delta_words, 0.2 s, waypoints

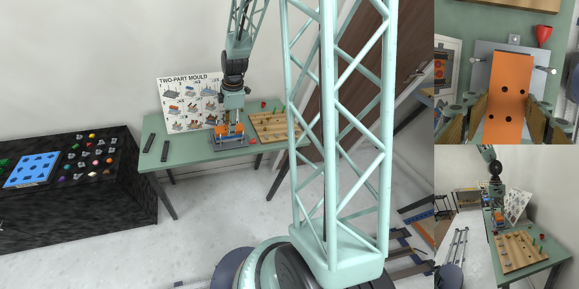R 64 633 650, 0 100 0, 20 0 -98, 57. Camera 726, 0 76 64, 100 0 0

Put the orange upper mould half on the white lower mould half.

R down 4 close 11
